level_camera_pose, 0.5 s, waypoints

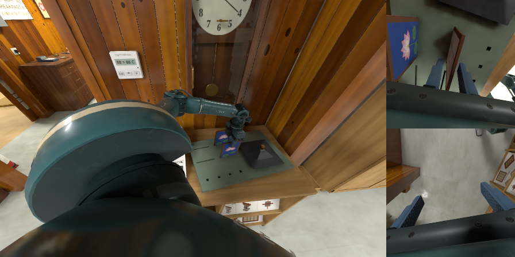R 451 279 -445, 0 100 0, -52 0 86, 110. L 213 536 486, 0 100 0, 25 0 -97, 28. Base. Head 59 41. Camera 1416, 0 66 75, 100 0 0
R613570139500600500448500586110 L553634371500600500525500403028 B500500500 E500500

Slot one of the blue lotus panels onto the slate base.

L553635371500600500525500403001 E499500
